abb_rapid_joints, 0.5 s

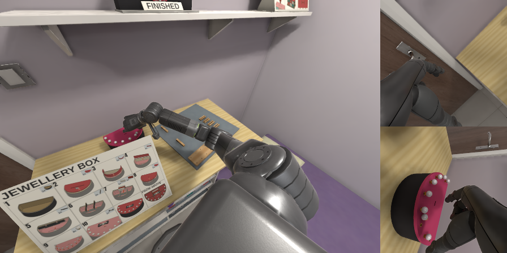R joints 40 36 -33 91 48 -54 -54, 614 -222 128, 61 -24 -76, 36 93 0, 66, tips 15 -9 124, 15 102 125, 6 43 75, -10 40 66, -21 39 60. L joints 86 40 -57 45 82 -74 -27, 658 378 281, -1 0 -100, -89 45 1, 96, tips 15 13 123, 23 -104 125, 6 -106 126, -10 -40 66, -21 -39 59. Torso joints 314. Base. Head -47 43. Camera 62 -60 629, 47 -54 -70, -73 -68 2
T_ROB_R: MoveAbsJ [40.3,35.5,-33.2,91.2,48.0,-54.0,-54.2], vmax, fine, tool0;
T_ROB_R: g_MoveTo 66.3;
T_ROB_R: Set_thumb [15.0,-8.8,124.0];
T_ROB_R: Set_index [15.4,101.9,124.8];
T_ROB_R: Set_middle [6.3,43.2,74.7];
T_ROB_R: Set_ring [-9.7,40.4,65.7];
T_ROB_R: Set_little [-21.0,38.9,59.5];
T_ROB_L: MoveAbsJ [85.8,39.8,-57.2,45.0,81.8,-74.1,-26.7], vmax, fine, tool0;
T_ROB_L: g_MoveTo 96.0;
T_ROB_L: Set_thumb [14.7,12.6,122.8];
T_ROB_L: Set_index [23.3,-103.9,124.9];
T_ROB_L: Set_middle [6.2,-106.2,125.6];
T_ROB_L: Set_ring [-9.8,-39.9,65.7];
T_ROB_L: Set_little [-21.3,-39.3,59.5];
Set_torso [314.0];
Set_base [0.0,0.0,0.0];
Set_head [-47.3,43.3];

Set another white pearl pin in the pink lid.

T_ROB_R: MoveAbsJ [40.0,35.4,-33.3,90.9,47.9,-53.5,-54.3], vmax, fine, tool0;
T_ROB_R: g_MoveTo 30.6;
T_ROB_R: Set_thumb [15.0,16.7,124.3];
T_ROB_R: Set_index [15.4,75.1,125.0];
T_ROB_R: Set_middle [6.3,43.2,74.6];
T_ROB_R: Set_ring [-9.7,40.1,65.2];
T_ROB_R: Set_little [-20.8,38.8,59.6];
T_ROB_L: Set_thumb [14.8,12.6,122.7];
T_ROB_L: Set_index [23.3,-105.4,125.0];
T_ROB_L: Set_middle [6.1,-106.4,125.6];
T_ROB_L: Set_little [-21.1,-39.3,59.4];
Set_base [-0.2,-0.1,0.0];
